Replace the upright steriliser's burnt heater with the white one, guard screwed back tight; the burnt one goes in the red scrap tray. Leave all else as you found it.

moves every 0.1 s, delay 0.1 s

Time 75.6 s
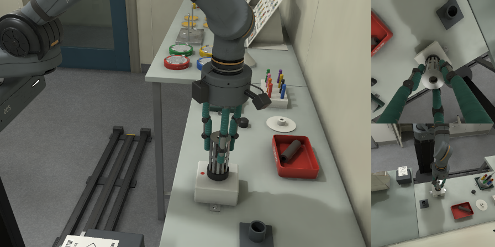C533 R521621413500600501501501400045e472516423

hold
R500500501500499500511
hold
hold
hold
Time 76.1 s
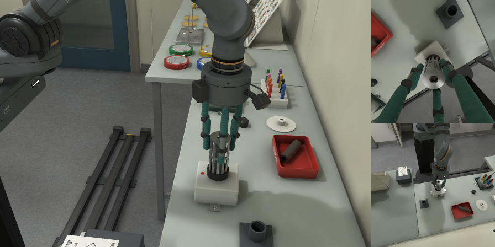C533 R521621414500600501499501400054e472516423

R500500499500496500500
R500500499500475500500
R500500499500453500500
R500500499500443500500
R500500500501441500500
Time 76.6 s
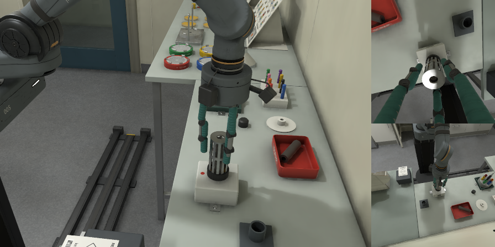C533 R521621413500600500536500407056e472515422

R500500500501442500500
R500500500501442500500
R500500500501441500500
R500500500501441499500
R500500500501442499500
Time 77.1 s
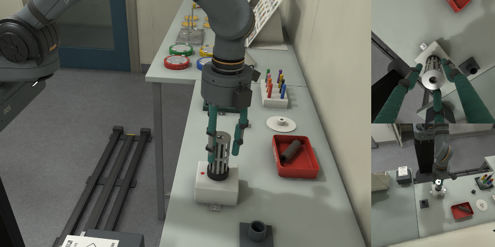C533 R521621413499600500600501503056e473514419

R500500500501441500500
R500500500500441500500
R500500500500442500500
R500500500501441500500
R500500499501441500500
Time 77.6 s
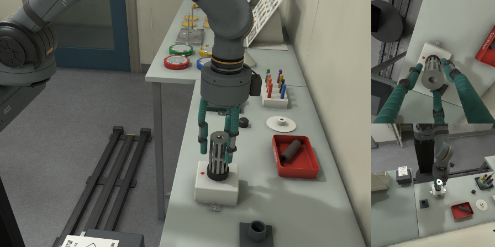C533 R521621414500600500541500591056e472514417

R500500499501441500500
R500500500501442500500
R500500501501442500500
R500500500500441500500
R500500500500441500500
